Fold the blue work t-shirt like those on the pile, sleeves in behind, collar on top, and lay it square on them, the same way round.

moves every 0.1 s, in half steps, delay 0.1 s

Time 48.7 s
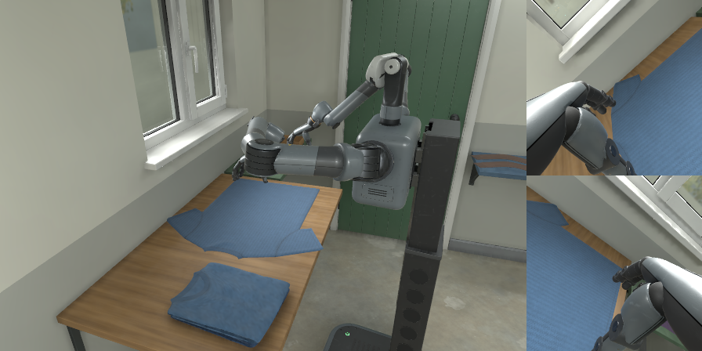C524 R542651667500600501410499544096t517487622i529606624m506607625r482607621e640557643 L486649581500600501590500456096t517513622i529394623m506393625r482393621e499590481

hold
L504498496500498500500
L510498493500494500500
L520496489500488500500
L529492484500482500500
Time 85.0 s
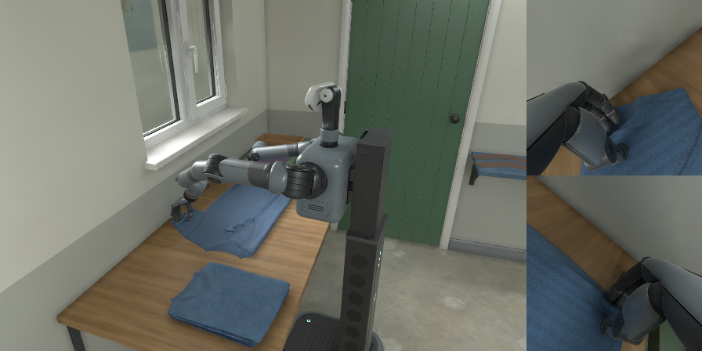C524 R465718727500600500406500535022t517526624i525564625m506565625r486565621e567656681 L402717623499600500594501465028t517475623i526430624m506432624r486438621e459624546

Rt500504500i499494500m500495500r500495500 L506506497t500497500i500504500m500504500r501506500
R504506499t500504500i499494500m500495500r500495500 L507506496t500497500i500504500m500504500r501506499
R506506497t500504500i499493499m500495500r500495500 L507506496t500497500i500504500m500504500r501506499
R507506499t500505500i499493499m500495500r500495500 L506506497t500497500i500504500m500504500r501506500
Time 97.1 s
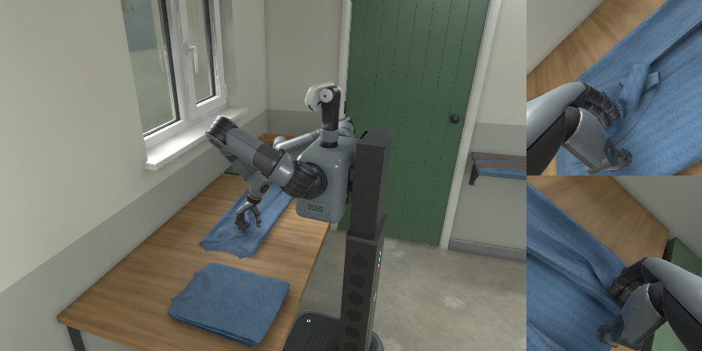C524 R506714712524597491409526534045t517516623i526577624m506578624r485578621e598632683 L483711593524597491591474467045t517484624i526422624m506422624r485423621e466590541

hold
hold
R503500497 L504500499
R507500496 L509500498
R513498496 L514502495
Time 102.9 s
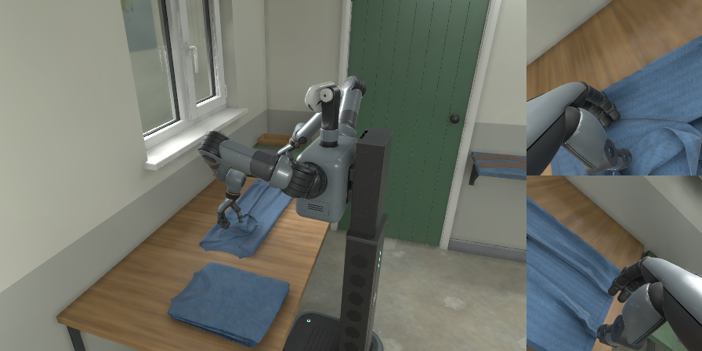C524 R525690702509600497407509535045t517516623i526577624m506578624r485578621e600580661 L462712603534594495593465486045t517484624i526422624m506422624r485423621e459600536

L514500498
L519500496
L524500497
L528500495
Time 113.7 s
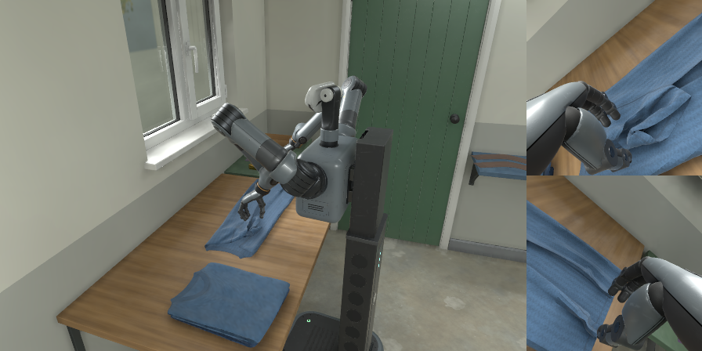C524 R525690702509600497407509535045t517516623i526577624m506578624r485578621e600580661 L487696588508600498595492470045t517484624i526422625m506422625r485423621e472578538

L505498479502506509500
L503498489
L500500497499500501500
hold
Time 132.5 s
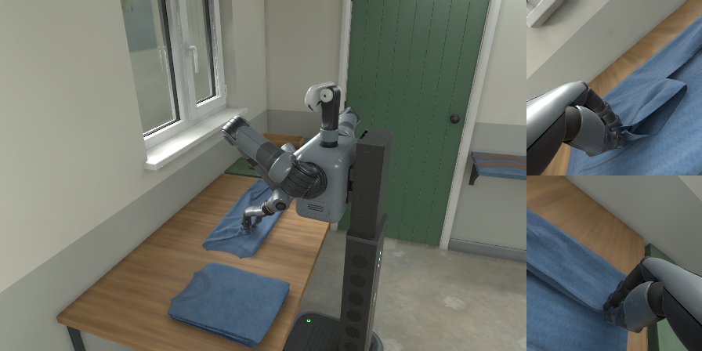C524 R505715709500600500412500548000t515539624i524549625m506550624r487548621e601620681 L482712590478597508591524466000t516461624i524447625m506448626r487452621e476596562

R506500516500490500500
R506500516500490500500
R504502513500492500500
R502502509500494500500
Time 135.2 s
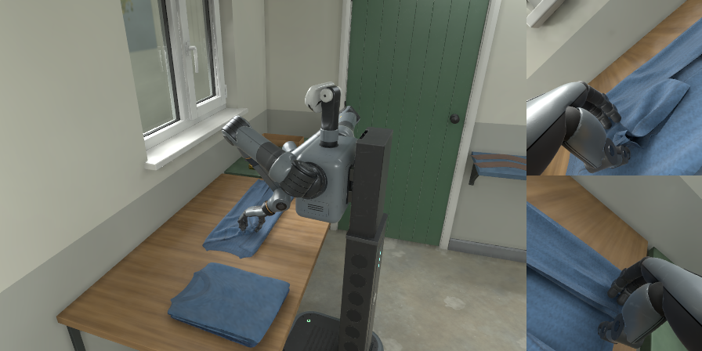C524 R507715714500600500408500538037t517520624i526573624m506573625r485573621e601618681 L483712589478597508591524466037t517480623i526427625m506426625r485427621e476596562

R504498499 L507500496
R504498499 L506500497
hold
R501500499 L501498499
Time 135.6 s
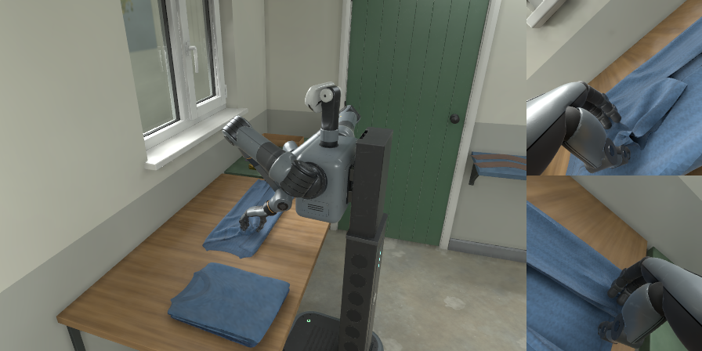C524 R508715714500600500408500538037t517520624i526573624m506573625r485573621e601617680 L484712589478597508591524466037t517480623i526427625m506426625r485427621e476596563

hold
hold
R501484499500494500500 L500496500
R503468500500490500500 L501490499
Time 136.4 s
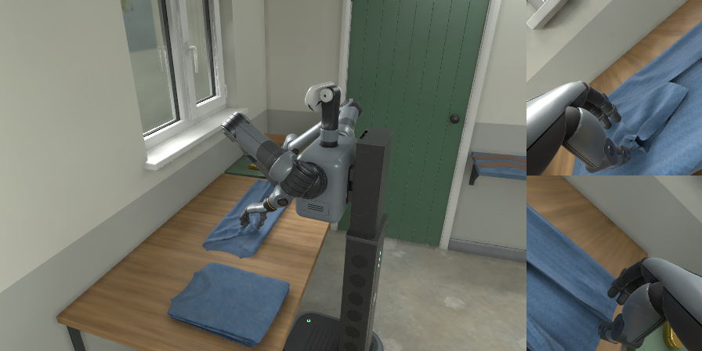C524 R510704713500600500403500525037t517520624i526573624m506573625r485573621e602609678 L485707589481598507592521466037t517480623i526427625m506426625r485427621e476592560

R515458486499464499500 L499462501496502493500
R513460482499464499500 L497462500496506493500
R514464479499464499500 L494462500496508493500
R515466478499464499500 L493464501496508493500
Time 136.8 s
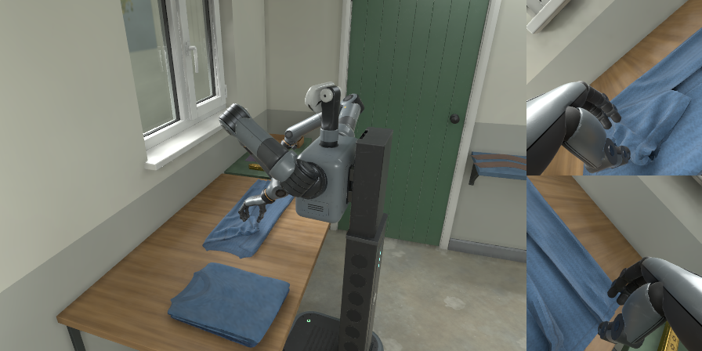C524 R513695710500600501400500498037t517520624i526573624m506573625r485573621e604603675 L485699589486599505592515463037t517480623i526427625m506426625r485427621e476582551

R515470478499464501500 L490464501498506491500
R515474475499464501500 L486464502498508491500
R517476471499464499500 L483464502496508493500
R517480468499464499500 L482464501496508493500
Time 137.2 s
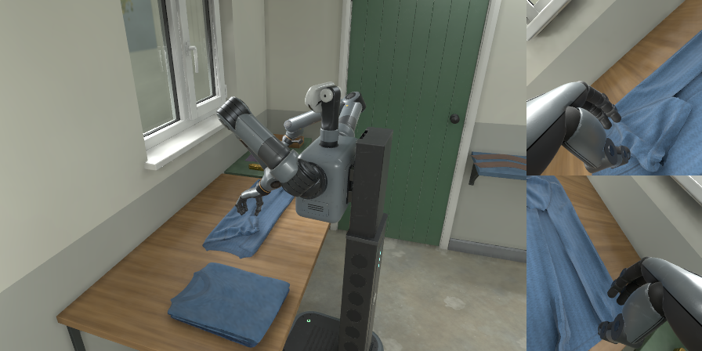C524 R516688704499600500404499471037t517520624i526573624m506573625r485573621e605600673 L482691589492600503590509457037t517480623i526427625m506426625r485427621e476574539

R517484465499464499500 L480464502496508493500
R518488464499464499500 L479466503496508493500
R515492467500470500500 L479470503497506494500
R512496472500476500500 L480476502499506496500
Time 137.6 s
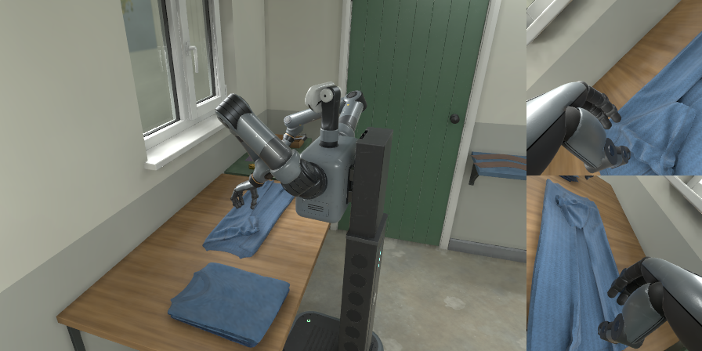C524 R520685697500600500416500446037t517520624i526573624m506573625r485573621e606598672 L478683589498600501588502452037t517480623i526427625m506426625r485427621e477569526

R511498479499482499500 L486482502499504496500
R506500486499488499500 L491488502
R503500494500494500500 L494496503
R501500499
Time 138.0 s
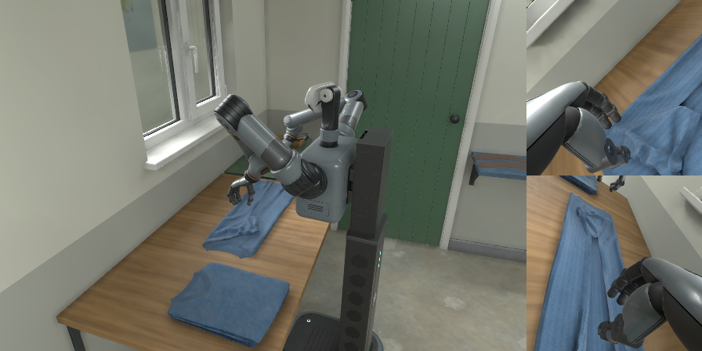C524 R522685693500600500423500436037t517520624i526573624m506573625r485573621e606598672 L475679590500600500586500450037t517480623i526427625m506426625r485427621e477568519

L500500500
hold
B499500500
B492500500
B478500500
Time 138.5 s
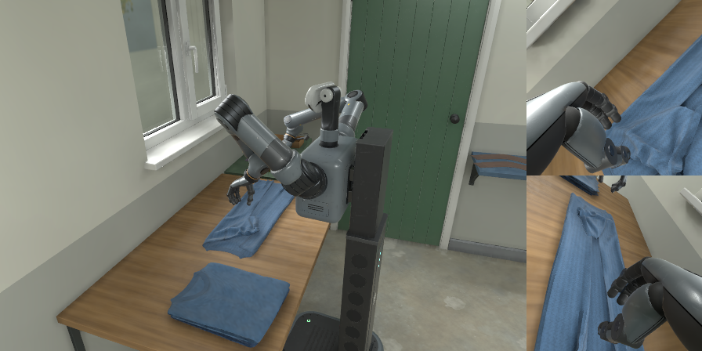C524 R522685692500600500423500436037t517520624i526573624m506573625r485573621e607598672 L475680590500600500587500450037t517480623i526427625m506426625r485427621e478568519

B463500500
B451500499
B446500499
B446500499
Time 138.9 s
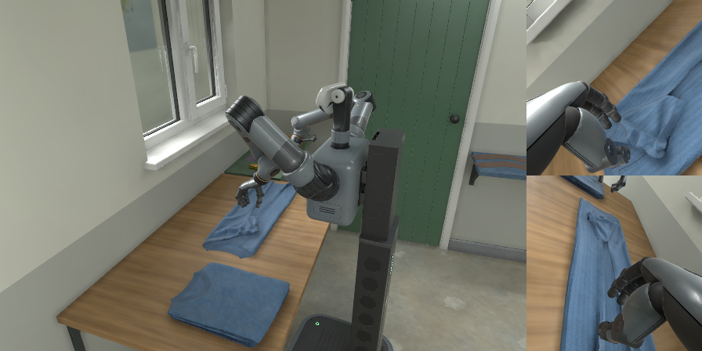C524 R534685686500600500423500436037t517520624i526573624m506573625r485573621e620598665 L488680584500600500587500450037t517480623i526427625m506426625r485427621e491568512

B452500499
B463500499
B478500500
B492500499
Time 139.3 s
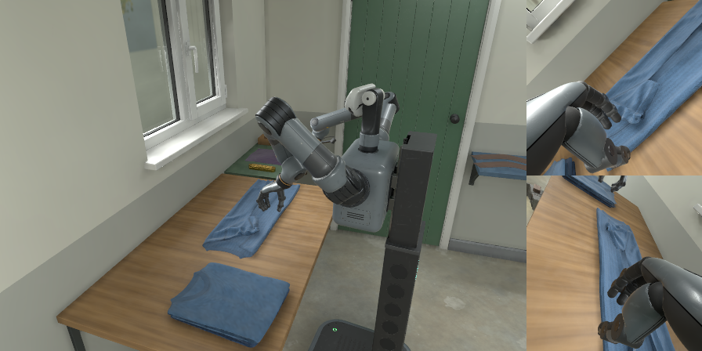C524 R555684677500600500423500437037t517520624i526573624m506573625r485573621e639598656 L508679574500600500586501450037t517480623i526427625m506426625r485427621e509568504

B499500493
B501500483
B501500470
L506496500500502500500 B500500459
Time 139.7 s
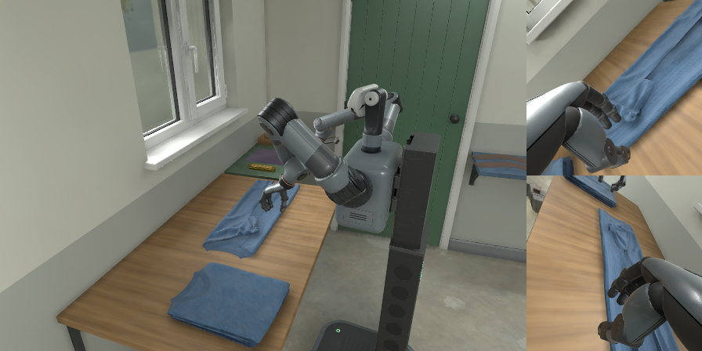C524 R558685677500600500421500438037t517520624i526573624m506573625r485573621e643598654 L509680576500600500585500448037t517480623i526427625m506426625r485427621e510568505

R508498500 B500500449
B500500442
L499502501 B500500435
B500500430
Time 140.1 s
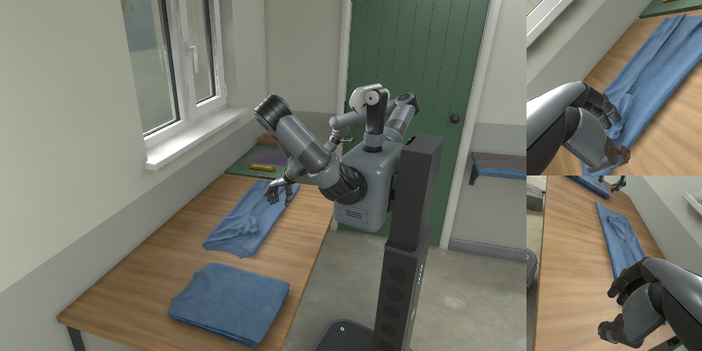C524 R580684682500600500413500450037t517520624i526573624m506573625r485573621e660598647 L517679589500600500576500435037t517480623i526427625m506426625r485427621e506568518

B500500425
L503498500 B500500422
B500500421
R501500499 B500500422
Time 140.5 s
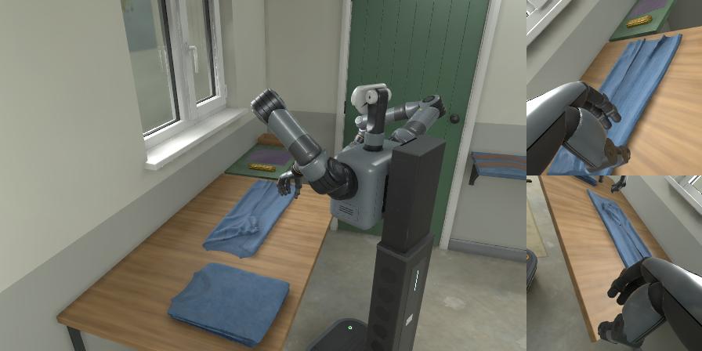C524 R612685684500600500404500471037t517520624i526573624m506573625r485573621e682598632 L530680607500600500560500420037t517480623i526427625m506426625r485427621e504568540

B500500425
B500500428
B500500434
B500500441
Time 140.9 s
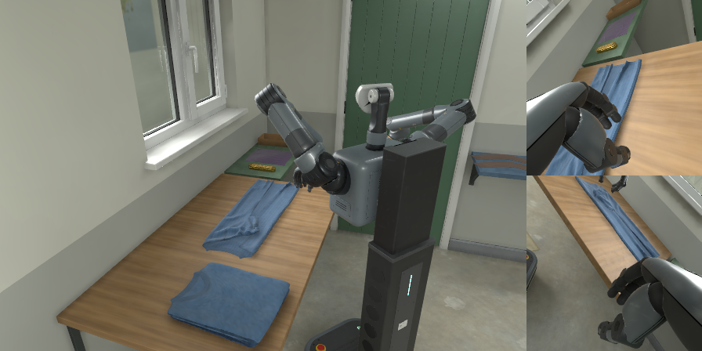C524 R646685678500600500400500494037t517520624i526573624m506573625r485573621e702598611 L548680622500600500540500408037t517480623i526427625m506426625r485427621e507568563

R499500501 B500500449
B500500458
R497498500 B500500469
R497498500 L499500499 B500500480
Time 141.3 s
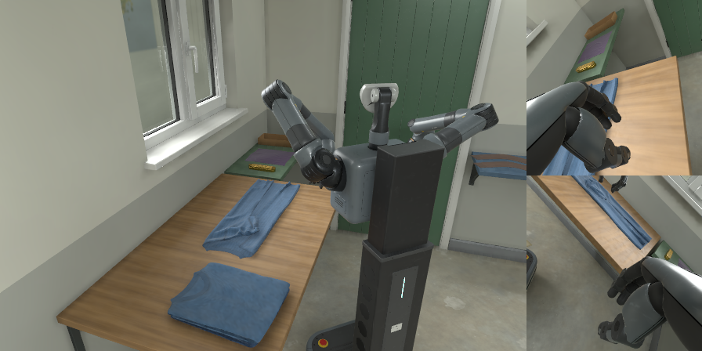C524 R668685669500600500400500510037t517520624i526573624m506573625r485573621e712598594 L562679630500600500525500403037t517480623i526427625m506426625r485427621e513568578

L496500498 B500500491
R496500501 B506500498
B519500501
B534500501
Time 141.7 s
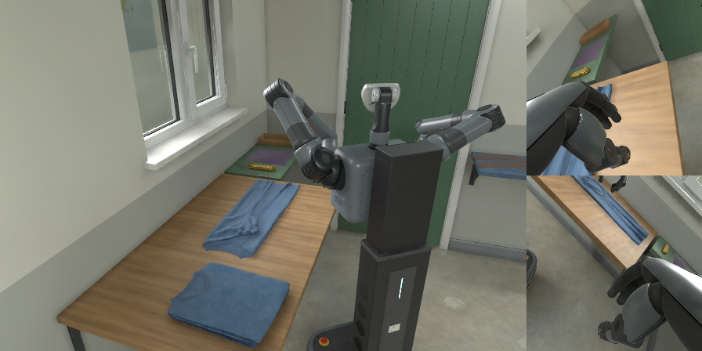C524 R672684667500600500401500514037t517520624i526573624m506573625r485573621e714598591 L565679631500600500521500402037t517480623i526427625m506426625r485427621e514568582

B545500500
B549500500
B545500500
B533500500
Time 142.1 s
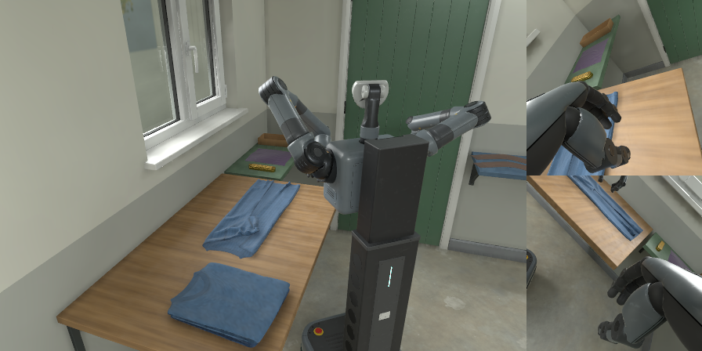C524 R667685685500600500401500514037t517520624i526573624m506573625r485573621e709598608 L560680650500600500521500402037t517480623i526427625m506426625r485427621e509568599

B516500500
B505500504
B504500514
B509500528
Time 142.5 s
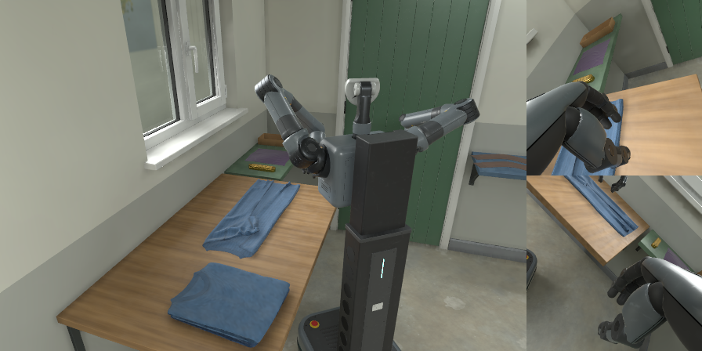C524 R664685694500600500401500513037t517520624i526573624m506573625r485573621e706598617 L557680658500600500521500402037t517480623i526427625m506426625r485427621e506568608

B514500542
R491504511 B518501553
L494502503 B521501562
R497496497500498500500 L496500496500498500500 B524501568
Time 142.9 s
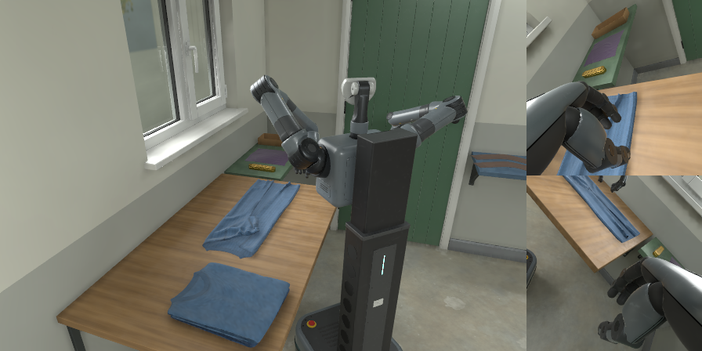C524 R647685706500600500400500502037t517520624i526573624m506573625r485573621e697598635 L545680658500600500532500405037t517480623i526427625m506426625r485427621e500568603

R499496496 B525502572
B526502576
L499500501 B526502576
B526502572
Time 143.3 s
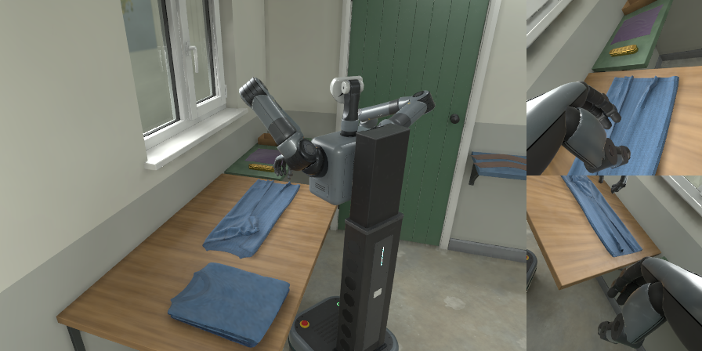C524 R610684724500600500402500479037t517520624i526573624m506573625r485573621e676598666 L521680655500600500553500415037t517480623i526427625m506426625r485427621e490568591

B524502568
B521502561
B518501551
B515501540
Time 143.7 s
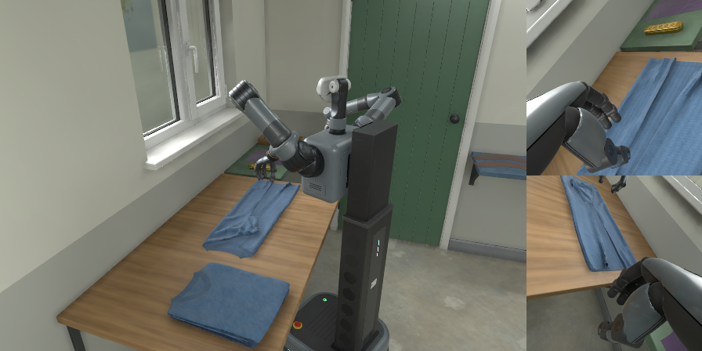C524 R572685733500600500409500459037t517520624i526573624m506573625r485573621e648598690 L500680647500600500569500428037t517480623i526427625m506426625r485427621e482568578

R504500499 B511501529
R506500500 L504500502 B506501517
R506500500500502500500
hold
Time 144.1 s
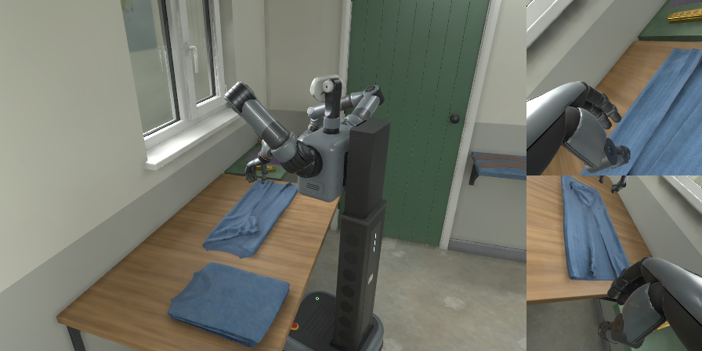C524 R554685735500600500413500451037t517520624i526573624m506573625r485573621e634598699 L490680642500600500576500435037t517480623i526427625m506426625r485427621e480568572

R504498499
hold
hold
B500500500
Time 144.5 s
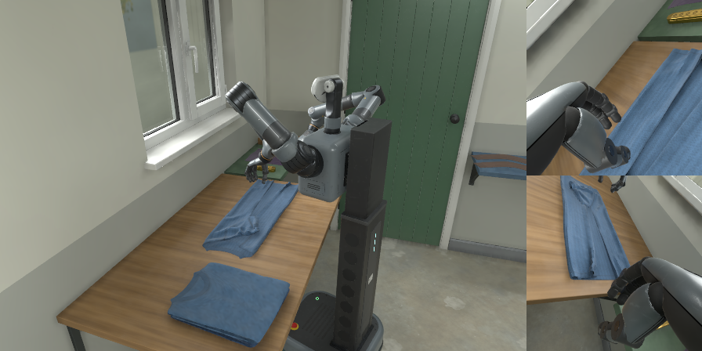C524 R556685735500600500412500452037t517520624i526573624m506573625r485573621e635598699 L491680643500600500576500435037t517480623i526427625m506426625r485427621e480568572

L500500500501498499500
L503500503502494496500
L502502509505488493500
L499504514506480489500e500502511
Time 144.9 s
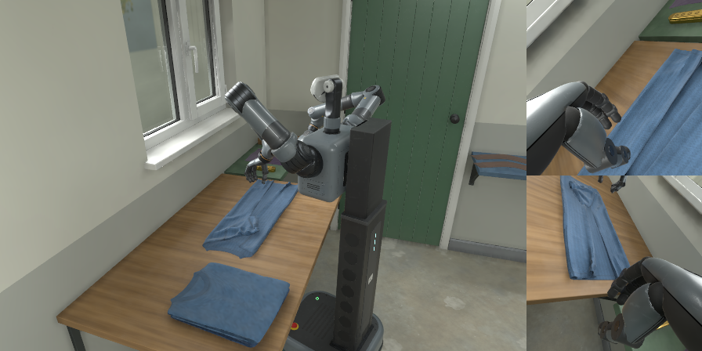C524 R556685735500600500412500452037t517520624i526573624m506573625r485573621e635598699 L491680643502600501577499436037t517480623i526427625m506426625r485427621e480568572

L499504517509472483500e501504513
L499504523512466481500e497506514
L500506530514458476500e494510520
L499506534517450471500e495512521
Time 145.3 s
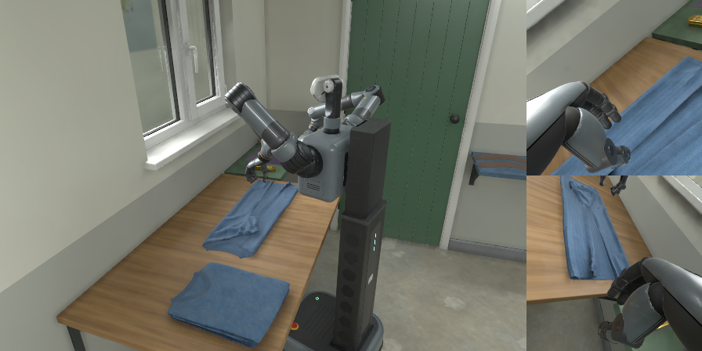C524 R556685735500600500412500452037t517520624i526573624m506573625r485573621e635598699 L492680647512599509588493453037t517480623i526427625m506426625r485427621e479569575

L497506538520442468500e493514522
L496506542520436468500e493518525
L495508548520430465500e492520529
L492508551523424463500e492522529
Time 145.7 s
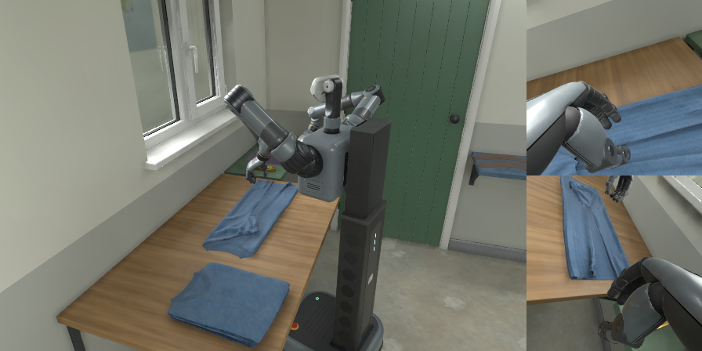C524 R555685735500600500412500452037t517520624i526573624m506573625r485573621e635598699 L492682656526592531597475492037t517480623i526427625m506426625r485427621e478572580

L489508553524418461500e492522529
L487508553523414460500e493526531
L485510555524408458500e492528532
L484512553523404457500e493530534
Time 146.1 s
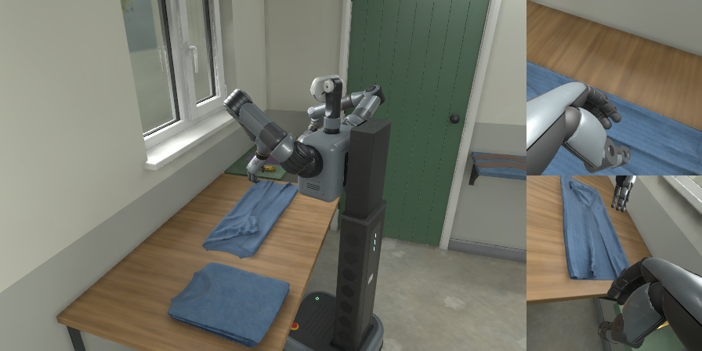C524 R555685735500600500412500452037t517520624i526573624m506573625r485573621e635598699 L489683669522576561574446540037t517480623i526427625m506426625r485427621e476578587

L484514553520402457500e493532534
L484516550519400455500e494536532
L487518548517398454500e496536531
L490518548516396453500
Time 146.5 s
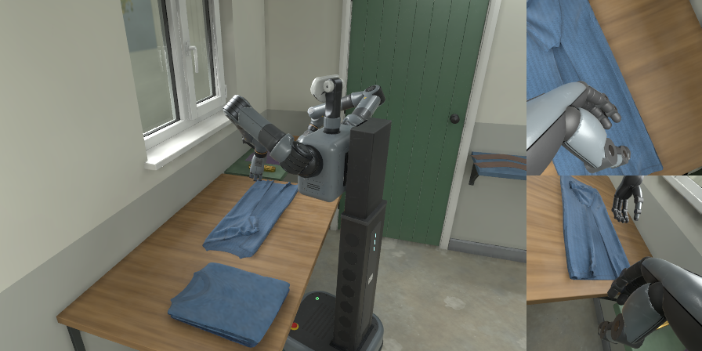C524 R556685735500600500412500452037t517520624i526573624m506573625r485573621e635598699 L485686682491562578510422562037t517480623i526427625m506426625r485427621e475585595

L493520545513396452500
L498520542510398452500
L504518543510402452500
L507516543509404451500
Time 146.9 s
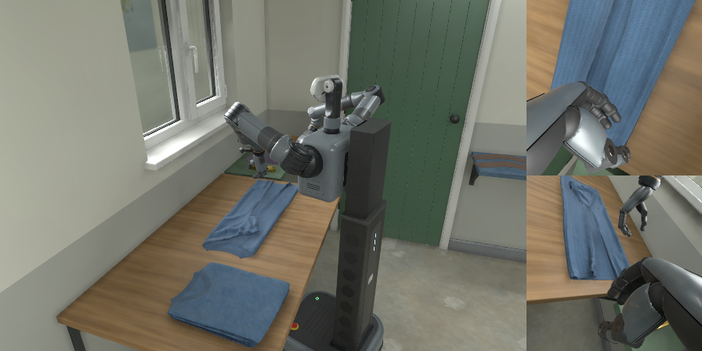C524 R555685735500600500412500452037t517520624i526573624m506573625r485573621e635598699 L482690692456565562440427533037t517480623i526427625m506426625r485427621e475593602

L510516543506408451500
L512514543505412452500e498542518
L512510543503418453500e499540517
L514506542502424455500e501536516
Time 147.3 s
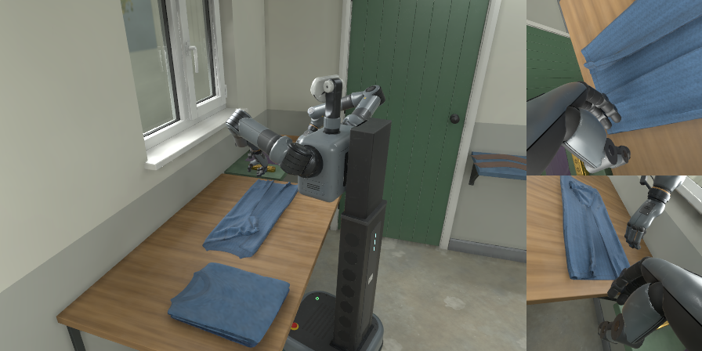C524 R556685735500600500412500452037t517520624i526573624m506573625r485573621e635598699 L484694700450581530414456475037t517480623i526427625m506426625r485427621e475602608

L514504542502428458500e504532516
L511502539502434460500
L511500536501442463500
L509498533501450466500
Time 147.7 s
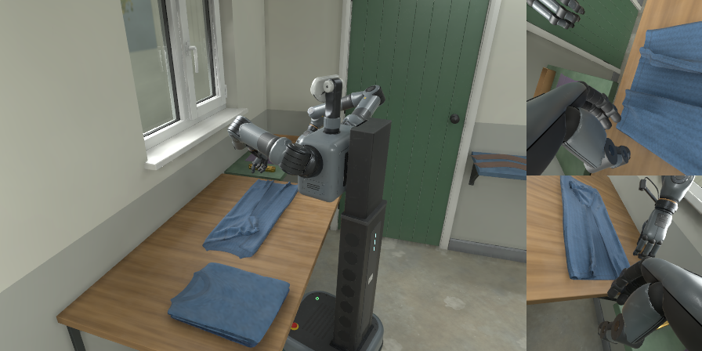C524 R555685735500600500412500452037t517520624i526573624m506573625r485573621e635598699 L488695709469595507430483430037t517480623i526427625m506426625r485427621e476609611

L506498530501458469500
L505498526500464473500
L505496520499472479500
L502498514501480486500
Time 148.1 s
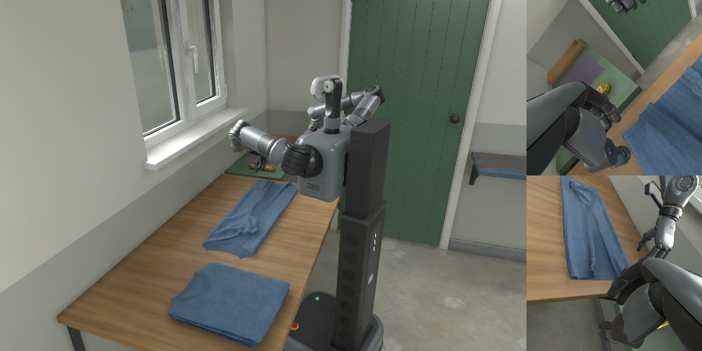C524 R555685735500600500412500452037t517520624i526573624m506573625r485573621e635598699 L490695715492600500455497411037t517480623i526427625m506426625r485427621e477614614

L502498509500486492500
L500500503502494496500
L500498500
hold
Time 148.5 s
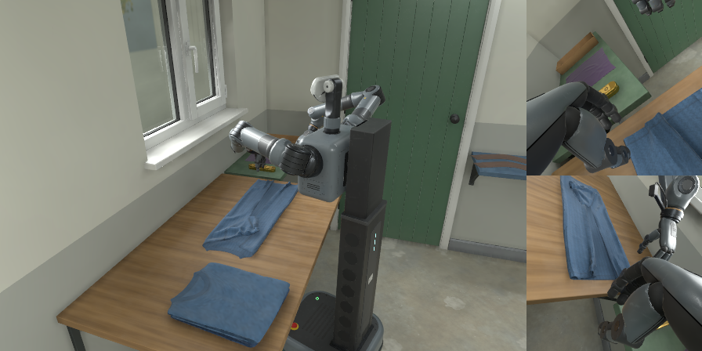C524 R556685735500600500412500452037t517520624i526573624m506573625r485573621e635598699 L491695718500600500465500406037t517480623i526427625m506426625r485427621e477615614

hold
L500500500
R499500496500498500500 L500502500
R493500487500494500500 L500504500
R487500474500490500500 L500508500
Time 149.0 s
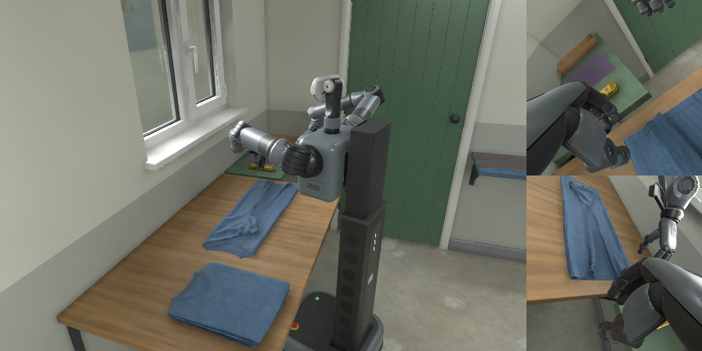C524 R555685735500600500413500451037t517520624i526573624m506573625r485573621e635598699 L491695718500600500465500406037t517480623i526427625m506426625r485427621e477615614

R482502460500486500500 L500512500
R475506449500480500500 L500516497
R471510442500474500500 L500520497
R470516441500472500500 L500524500
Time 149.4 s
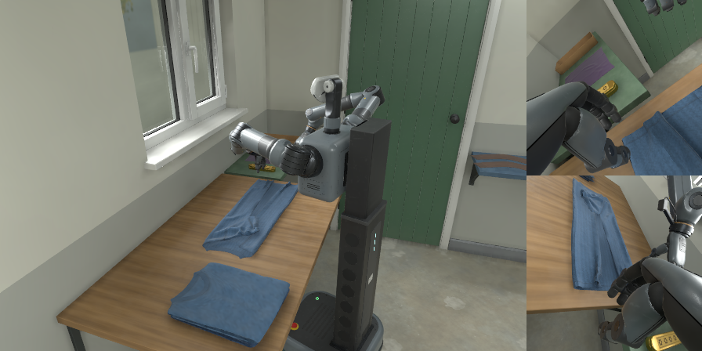C524 R552685727500600500419500442037t517520624i526573624m506573625r485573621e634599700 L491697717500600500465500406037t517480623i526427625m506426625r485427621e477617614

R471520442500472500500 L499524501
R474522445499470501500 L500522500
R475526449499470501500 L501522499
R476530454500472500500 L500522500
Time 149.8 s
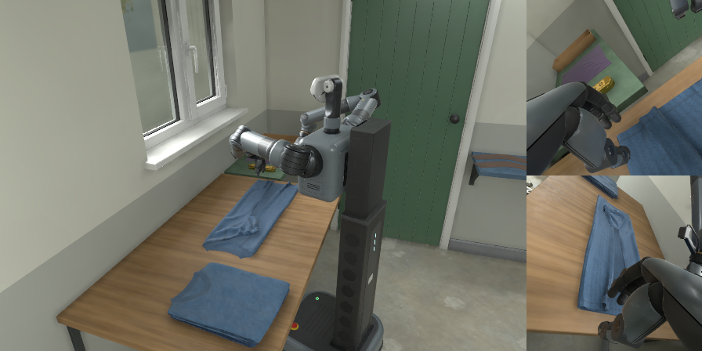C524 R545690714500600500433500425037t517520624i526573624m506573625r485573621e632604704 L491702717500600500465500406037t517480623i526427625m506426625r485427621e477620615

R478532458500472500500 L500522500
R480538464500474500500 L500522500
R483548467500476500500 L500522500
R485556473500478500500 L500520500
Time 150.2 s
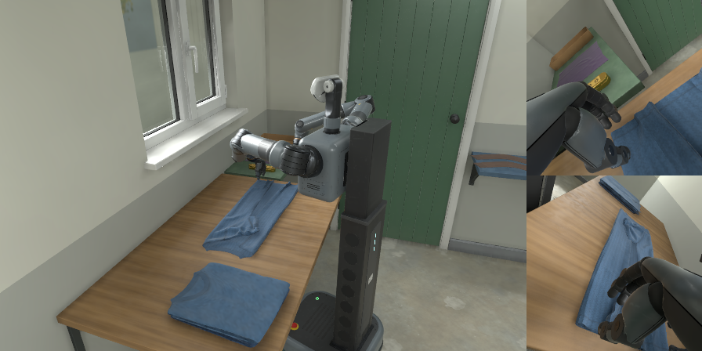C524 R540697705500600500451500413037t517520624i526573624m506573625r485573621e627612710 L491707717500600500465500406037t517480623i526427625m506426625r485427621e478624615

R488558478500482500500 L501518499
R492552486500488500500 L500514500
R495538491501492501500 L500510500
R497522494
